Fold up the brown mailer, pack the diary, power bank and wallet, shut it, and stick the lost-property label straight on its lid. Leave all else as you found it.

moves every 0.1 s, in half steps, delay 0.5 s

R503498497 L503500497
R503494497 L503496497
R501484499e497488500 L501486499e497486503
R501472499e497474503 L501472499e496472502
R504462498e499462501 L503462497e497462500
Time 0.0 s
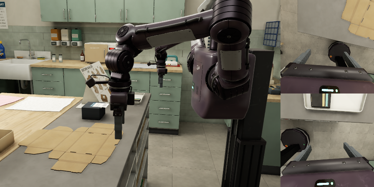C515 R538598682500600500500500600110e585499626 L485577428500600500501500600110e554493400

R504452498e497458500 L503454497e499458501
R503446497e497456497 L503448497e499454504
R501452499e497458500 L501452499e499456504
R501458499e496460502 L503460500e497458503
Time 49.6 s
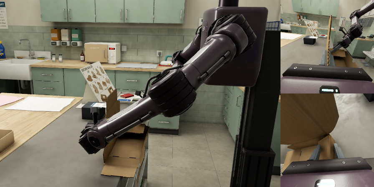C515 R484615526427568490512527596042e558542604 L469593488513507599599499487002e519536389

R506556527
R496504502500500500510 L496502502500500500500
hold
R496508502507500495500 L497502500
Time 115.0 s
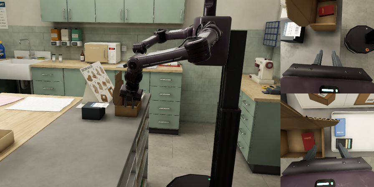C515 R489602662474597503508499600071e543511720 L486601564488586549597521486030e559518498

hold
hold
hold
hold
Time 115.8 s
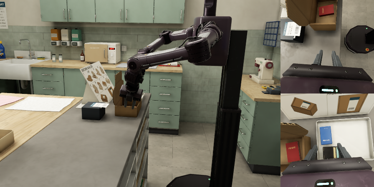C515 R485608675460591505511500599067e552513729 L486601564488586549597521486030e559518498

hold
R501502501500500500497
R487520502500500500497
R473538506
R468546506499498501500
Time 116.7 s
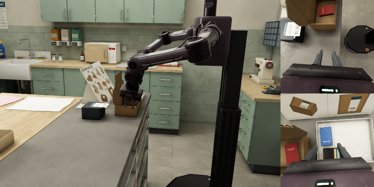C515 R482613675460591505511500599067e550516727 L486601564488586549597521486030e559519498

R503522500
R503516503
hold
hold
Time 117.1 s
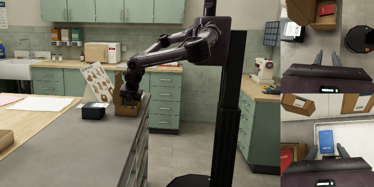C515 R477623676459591504511500599064e548520723 L486601564488586549597521486030e559518498

hold
hold
R503498497500500500460
R502498494500500500460
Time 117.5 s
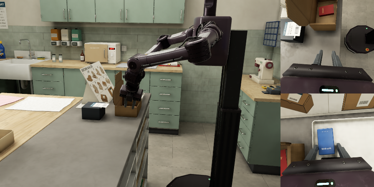C515 R477626676459591504510500599064e547522722 L486601564488586549597521486030e559518498

R503500497500500500460
hold
R501498501
R501498501500498500460
R501498501500498500490
R501498501500500500490
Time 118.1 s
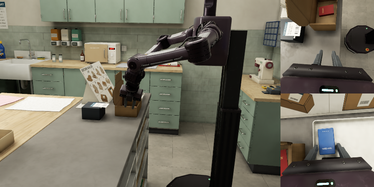C515 R477625675459591504511500599064e547522722 L486601564488586549597521486030e559518498

R503498503500502500490
hold
hold
hold
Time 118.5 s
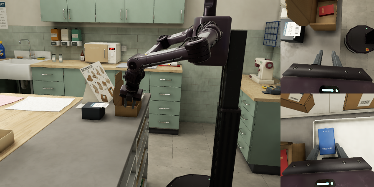C515 R477626675459591504510500600055e547522722 L486601564488586549597521486030e559518498

hold
R520458499
R541420496
R561414495500498500500e524458540
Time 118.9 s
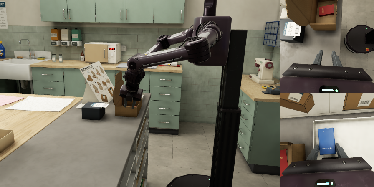C515 R477626675460591504511500599055e547522722 L486601564488586549597521486030e559518498

R570426487500496500500e520462531
R559440461500494500500e502478507
R538458432500494500500e474490475
R513478410
R494490398500496500500
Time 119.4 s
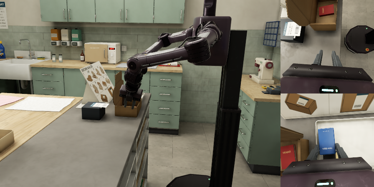C515 R485613674460591504510500600055e551516728 L486601564488586549597521486030e559518498

R488496396500494500500
R490500400500494500500e451512411
R491514407e458512412
R492532418500496503500
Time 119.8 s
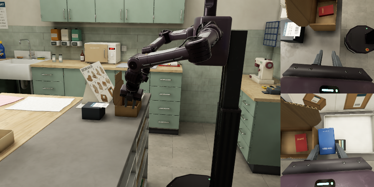C515 R493603660459591502506500600055e547513724 L486601564488586549597521486030e559519498

R495562448
R499582480
R501570499
R503542505e502516491
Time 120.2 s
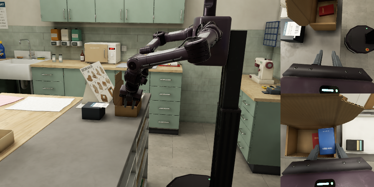C515 R490605638460592501503500600055e536516705 L486601564488586549597521486030e559518498

R503518505
hold
hold
hold
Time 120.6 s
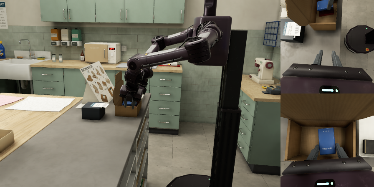C515 R489620630459591501501499600055e535525696 L486601564488586549597521486030e559518498

R503498503500500500513
hold
hold
hold
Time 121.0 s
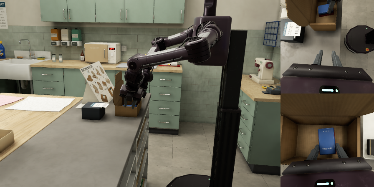C515 R489622630459591501501500600055e535525696 L486601564488586549597521486030e559518498

R501494501
R501470501
R503442503500502497507
R506420511498504490500e494462513
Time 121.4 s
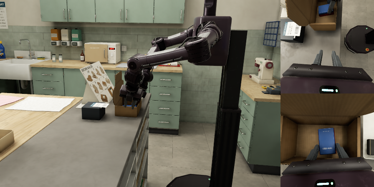C515 R489622631459591501501500600068e535525696 L486601564488586549597521486030e559518498

R509412524497504482507e496456520
R512434556497506479500e507464541
R514466590497508479507e521476561
R516488605499508477500e530488569
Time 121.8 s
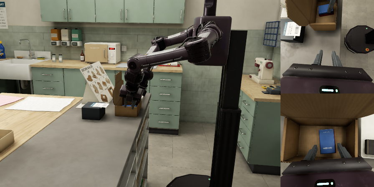C515 R489616630460592501502500600075e535523697 L486601564488586549597521486030e559518498

R518500609499506477507e531492559
R517506608499506477500e533494556
R515510604499506477507e531494546
R515520601500506479500e525502532
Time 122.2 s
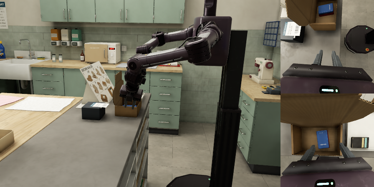C515 R491602642473596500506501600089e537515708 L486601564488586549597521486030e559518498

R513526594499506480500e520502526
R509518559499504489500
hold
R501498501
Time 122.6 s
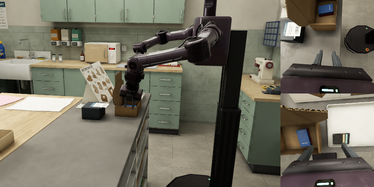C515 R494604669492600500512501599103e545513721 L486601564488586549597521486030e559518498

hold
R503498500500502500500
hold
R503512503500500500500
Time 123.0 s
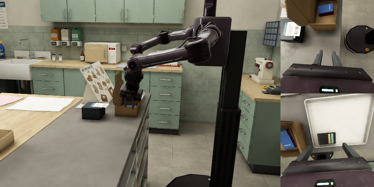C515 R495607679500600500514500599103e548513725 L486601564488586549597521486030e559519498

R501536501
R503554500
R503558500
R503550500
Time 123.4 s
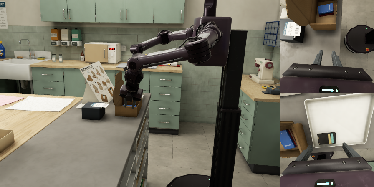C515 R495607679500600500515500599103e548514725 L486601564488586549597521486030e559519498

R501536501
R503528503
R504528501
R503520500500500500460
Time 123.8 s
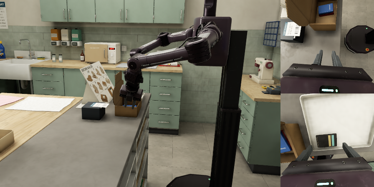C515 R495619678500600500515500599103e547519723 L486601564488586549597521486030e559519498

R501508499500500500460
R501502499500500500460
R503500500500500500460
R503498500500500500460
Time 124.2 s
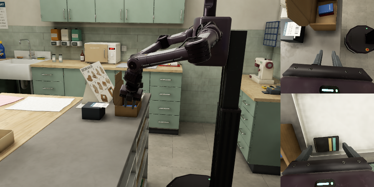C515 R496625679500600500515500599103e547523721 L486601564488586549597521486030e559519498

R503498500499500501490
R503498503499500501490
R503498503500500500490
hold
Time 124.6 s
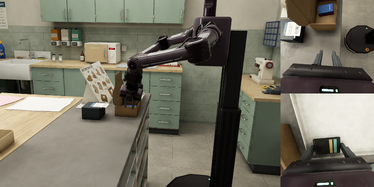C515 R495627678500600500515500599087e546523720 L486601564488586549597521486030e559519498

hold
hold
hold
R503446503e498468509
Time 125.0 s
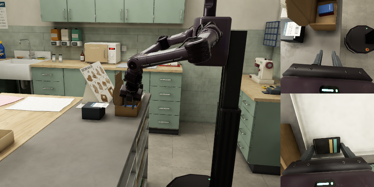C515 R495627678500600500514500599087e546523720 L486601564488586549597521486030e559519498

R501396499500498500500
R499390483500496500500
R496414462500492500500e478456483
R486450426500490500500e457464449
R478484395501492499500e447490418
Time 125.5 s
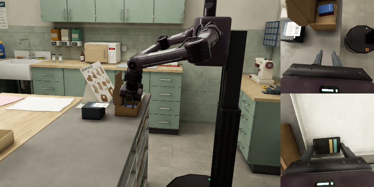C515 R495622678500600500514500599087e546521721 L486601564488586549597521486030e559519498

R476498382501492499500e447504403
R477500381500492500500e454510395
R479504382499492501500e462512389
R480516389499494501500e475514390
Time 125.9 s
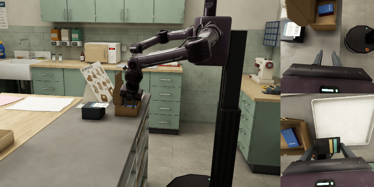C515 R493603666499600500509500600087e542511719 L487601564488586549597521486030e559519498

R487550421499496501500e487528406
R493578454
R496570480
R499542499
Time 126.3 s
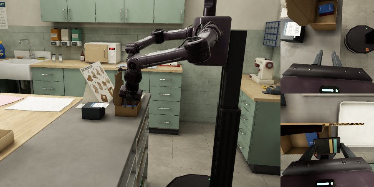C515 R488604642501600501503499600087e532512696 L486601564488586549597521486030e559518498

R503518505
hold
hold
hold
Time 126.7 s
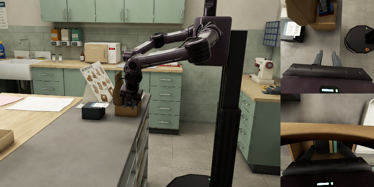C515 R485619629500600500501500600087e531520679 L486601564488586549597521486030e559519498

R503498503500500500515
hold
hold
R503498503
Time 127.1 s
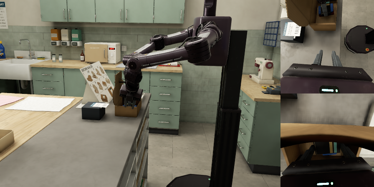C515 R485620629500600500501500600087e531521679 L486601564488586549597521486030e559519498

hold
hold
R504494501
R503470503
R503444503
